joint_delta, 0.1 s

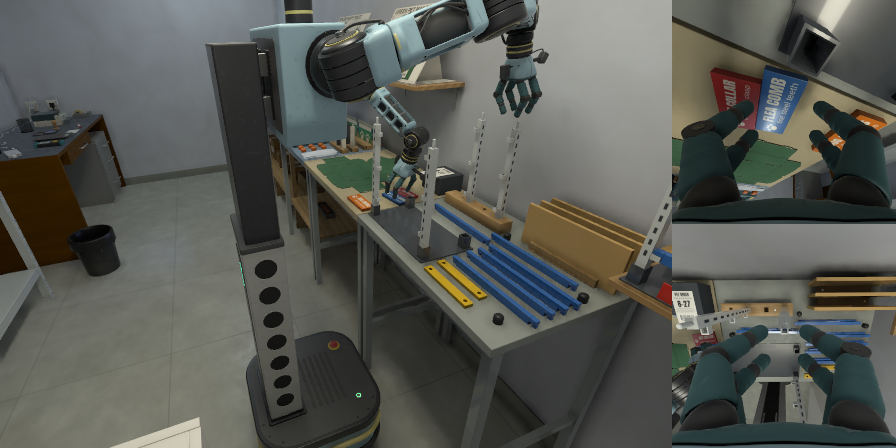R joints 111 14 -113 59 -70 78 -49, 621 -99 1158, 18 0 -98, 0 -100 0, 32, tips 18 -24 131, 19 24 131, -19 24 131, -19 -24 131. L joints 79 25 -123 78 -100 70 -97, 455 218 831, -8 32 -94, -93 -38 -5, 61, tips 19 38 131, 19 -39 131, -19 -38 131, -19 38 131. Torso joints 811. Base. Camera -193 -855 1350, 31 83 -47, 93 -36 -3

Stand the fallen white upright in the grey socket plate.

R500500500500500500500501i500500500m500500500r500500500 L493455487466486511407501t500500500i500500500m500500500r500500500 B500500500
